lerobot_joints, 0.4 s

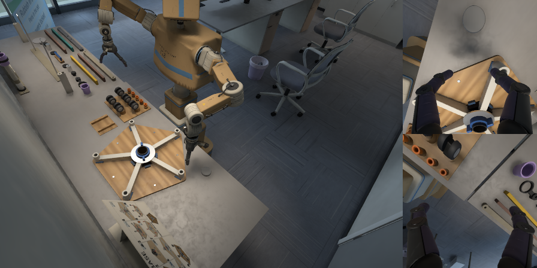R joints 133 57 -128 130 -76 15 -152, 298 -360 188, 0 -1 -100, 64 -77 0, 126, tips 0 -85 140, 0 85 140. L joints 108 66 -120 92 -74 7 -32, 360 488 99, 0 -1 -100, 84 54 0, 73, tips 0 49 146, 0 -41 147. Torso joints 503. Base. Camera 837 942 1067, -50 -41 -76, -72 69 9
{"right_j1.pos": 133.2, "right_j2.pos": 57.3, "right_j3.pos": -127.9, "right_j4.pos": 130.2, "right_j5.pos": -75.7, "right_j6.pos": 15.3, "right_j7.pos": -152.2, "right_grip.pos": 100, "right_thumb_x.pos": 0.0, "right_thumb_y.pos": -85.0, "right_thumb_z.pos": 139.6, "right_index_x.pos": 0.0, "right_index_y.pos": 84.7, "right_index_z.pos": 140.4, "left_j1.pos": 107.8, "left_j2.pos": 65.6, "left_j3.pos": -120.4, "left_j4.pos": 92.0, "left_j5.pos": -74.0, "left_j6.pos": 6.6, "left_j7.pos": -32.1, "left_grip.pos": 58, "left_thumb_x.pos": 0.0, "left_thumb_y.pos": 48.8, "left_thumb_z.pos": 146.5, "left_index_x.pos": 0.0, "left_index_y.pos": -41.2, "left_index_z.pos": 146.7, "t1.pos": 502.9, "forward.pos": 0.0, "left.pos": 0.0, "turn_left.pos": 0.0}

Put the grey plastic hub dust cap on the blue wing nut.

{"right_j1.pos": 133.1, "right_j2.pos": 57.2, "right_j3.pos": -127.9, "right_j4.pos": 130.0, "right_j5.pos": -75.7, "right_j6.pos": 15.3, "right_j7.pos": -152.2, "right_grip.pos": 100, "right_thumb_x.pos": 0.0, "right_thumb_y.pos": -85.6, "right_thumb_z.pos": 139.9, "right_index_x.pos": 0.0, "right_index_y.pos": 84.9, "right_index_z.pos": 140.2, "left_j1.pos": 106.3, "left_j2.pos": 74.2, "left_j3.pos": -123.3, "left_j4.pos": 82.2, "left_j5.pos": -72.1, "left_j6.pos": 6.6, "left_j7.pos": -51.9, "left_grip.pos": 64, "left_thumb_x.pos": 0.0, "left_thumb_y.pos": 49.0, "left_thumb_z.pos": 145.5, "left_index_x.pos": 0.0, "left_index_y.pos": -48.5, "left_index_z.pos": 146.5, "t1.pos": 502.9, "forward.pos": 0.0, "left.pos": -0.1, "turn_left.pos": 0.0}
